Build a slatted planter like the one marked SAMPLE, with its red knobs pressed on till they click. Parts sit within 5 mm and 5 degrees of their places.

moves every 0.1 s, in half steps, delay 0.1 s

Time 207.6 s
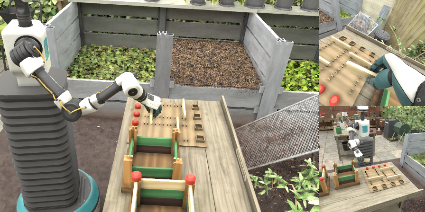C532 R503703562498595532599498511008t515535624i522558626m504557626r487555622l473554609e410696548

R477442407480500499500
R463452406480498499500
R449468407480498499500
R439480407478498499500
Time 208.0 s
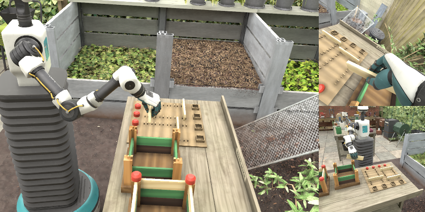C532 R500692544499598520599499512008t515535624i521558626m504557626r488555622l473554609e410689535

R433490409480498499500
R431496412480498499500
R433512415482500499500
R440528427482500499500
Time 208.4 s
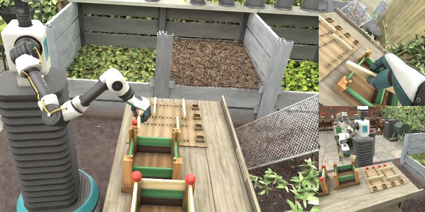C532 R488690525499600506599500513008t515535624i521558626m504557626r488555622l473554609e397684514

R460546456
R481554483
R496540500500500500500
hold
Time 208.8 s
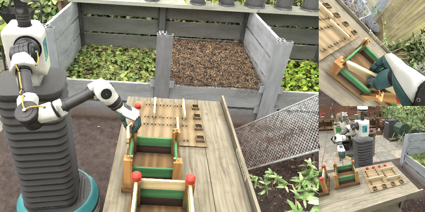C532 R480698514500600498599500513008t515535624i521558626m504557626r488555622l473554609e380674499

hold
hold
hold
hold
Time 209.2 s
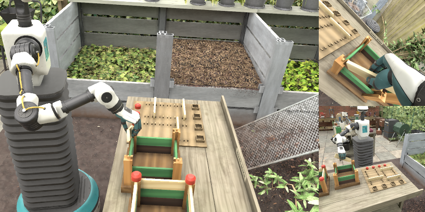C532 R480701514500600498599500513008t515535624i521558626m504557626r488555622l473554609e380675499

R500468502
R500442502504500500500
R502438500516500501500
R500460500530500504500
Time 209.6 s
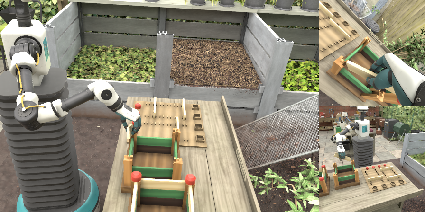C532 R480696514500600499599500513008t515535624i521558626m504557626r488555622l473554609e381672498

R502480498538502504500
R502490498540502504500
R502498498540502504500t499512496r500496498
R502502498540502504500
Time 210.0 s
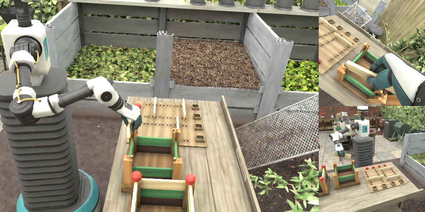C532 R480691514497598521599500513008t515535624i521558626m504557626r488555622l473554609e379663494

R502514498538502504500
R500532500534502504500
R500550502522502503500
R498558502
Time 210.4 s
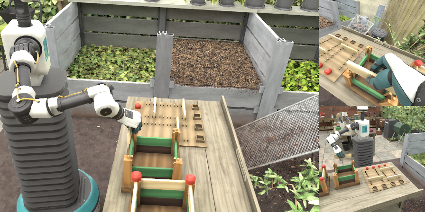C532 R481694514495589545599500511008t515535624i521558626m504557625r487554621l473554609e379663494

R498540502502500500500
hold
hold
hold
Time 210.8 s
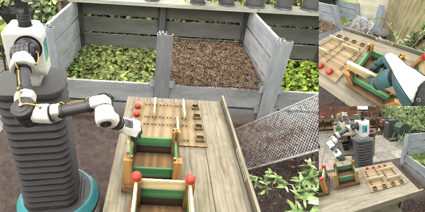C532 R481702514495587550599500511008t515535624i521558626m504557625r487554621l473554609e379667496

R498500504500498500500
R498504504
R500510504
R500512502
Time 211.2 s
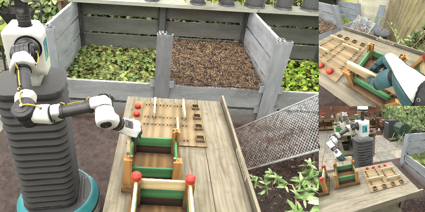C532 R481703514494587550599500512008t515535624i521558626m504557625r487554621l473554609e380668496

R498514502
R498516502
R498518504
R498518504t498512496m500498499
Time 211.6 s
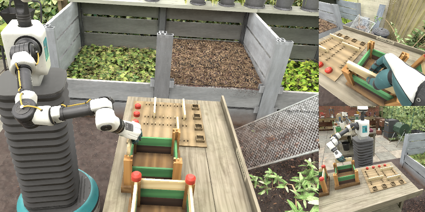C532 R481707514494587550599500512008t515535624i521558626m504557625r487554621l473554609e380670497

R498518502
R498516502
R498510502
hold
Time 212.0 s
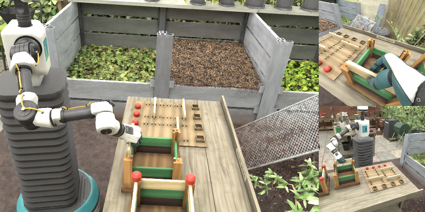C532 R481711515494587550599500512008t515535624i521558626m504557625r487554621l473554609e380672498

hold
hold
R498512504
R498530504
R498538504
